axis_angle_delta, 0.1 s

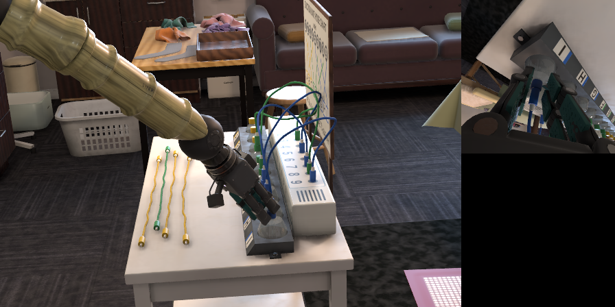R 806 -504 889, 56 17 -81, -30 95 -1, 25. Base. Camera 303 -1841 1515, 30 90 -33, 94 -33 -6

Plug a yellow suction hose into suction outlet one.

position: -0.2 0.0 0.4; rotation: -0.23 0.79 0.56 0.2
base: 0.0 0.0 0.0
